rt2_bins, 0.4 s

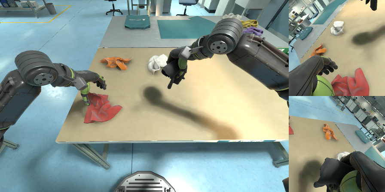R 500 -124 1009, 6 4 -100, 86 51 7, 24, tips 14 28 125, 21 66 125, 4 66 125, -13 67 121, -28 69 109. L 421 198 959, -1 0 -100, -91 41 1, 80, tips 15 1 124, 20 -94 125, 4 -94 125, -13 -95 122, -27 -95 107. Base. Head 0 50. Camera 99 0 1334, 64 0 -77, 0 -100 0

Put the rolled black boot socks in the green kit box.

0 128 128 128 128 128 128 194 129 128 127 128 128 128 128 128 128 128 128 128 128 128 128 128 128 128 128 128 128 43 128 128 128 128 128 128 128 128 128 128 128 128 128 128 128 128 126 128 128 128
